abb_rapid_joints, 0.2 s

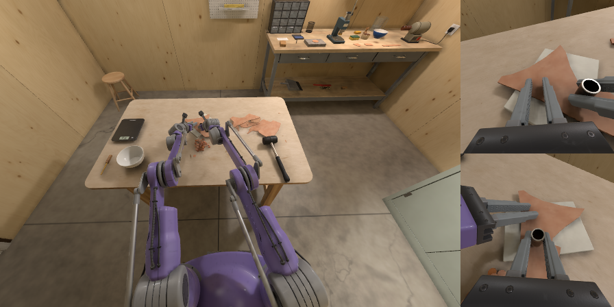R joints -20 82 98 14 38 159, 827 178 42, 63 41 -66, 54 -84 0, 22. L joints 9 76 113 42 36 131, 875 237 31, 83 -25 -51, -29 -96 0, 20. Torso joints 322. Camera 28 -3 813, 59 -2 -81, -3 -100 0
T_ROB_R: MoveAbsJ [-19.9,82.3,98.0,14.3,38.1,158.7], vmax, fine, tool0;
T_ROB_R: g_MoveTo 22.0;
T_ROB_L: MoveAbsJ [9.5,76.3,113.4,41.6,35.6,131.0], vmax, fine, tool0;
T_ROB_L: g_MoveTo 20.0;
Set_torso [321.8];

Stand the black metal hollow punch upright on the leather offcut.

T_ROB_R: MoveAbsJ [-19.9,84.1,96.3,14.3,38.5,158.8], vmax, fine, tool0;
T_ROB_R: g_MoveTo 0.0;
T_ROB_L: MoveAbsJ [9.4,77.1,112.6,41.0,35.9,131.4], vmax, fine, tool0;
